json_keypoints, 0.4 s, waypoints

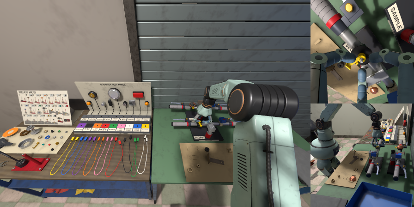R 555 -138 150, 1 1 -100, 36 -93 0, 29, tips 0 -22 133, 20 11 132, -21 12 133. Base. Camera 58 207 740, 77 -2 -64, -3 -100 0
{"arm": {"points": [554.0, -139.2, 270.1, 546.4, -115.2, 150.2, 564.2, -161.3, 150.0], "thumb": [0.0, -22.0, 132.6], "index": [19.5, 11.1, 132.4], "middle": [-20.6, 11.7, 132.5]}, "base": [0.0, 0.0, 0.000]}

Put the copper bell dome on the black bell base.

{"arm": {"points": [554.1, -139.2, 284.1, 548.1, -119.7, 164.2, 562.5, -156.8, 164.0], "thumb": [0.0, -20.1, 133.2], "index": [18.2, 10.2, 132.8], "middle": [-18.2, 10.7, 132.9]}, "base": [0.0, -0.1, 0.000]}
